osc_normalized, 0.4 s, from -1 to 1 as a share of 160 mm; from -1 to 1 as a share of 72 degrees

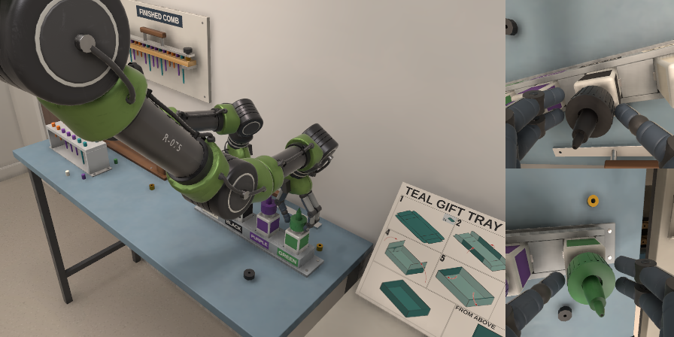R 667 -146 128, 1 -18 -98, 4 -98 18, 49, tips 0 -34 145, 12 32 147, -12 33 147. L 666 53 128, -9 -23 -97, 35 90 -25, 49, tips 0 34 145, 12 -33 147, -12 -33 147. Base. Camera -93 -639 804, 65 56 -50, 66 -75 3

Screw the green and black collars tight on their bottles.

[-0.008, -0.013, 0.001, 0.000, 0.000, 0.677, 0.21, 0.000, 0.000, 0.000, 0.000, 0.000, 0.000, 0.000, 0.000, 0.000, -0.008, -0.008, 0.003, -0.002, -0.005, 0.680, 0.21, 0.000, 0.000, 0.000, 0.000, 0.000, 0.000, 0.000, 0.000, 0.000, 0.000, 0.000, 0.000]
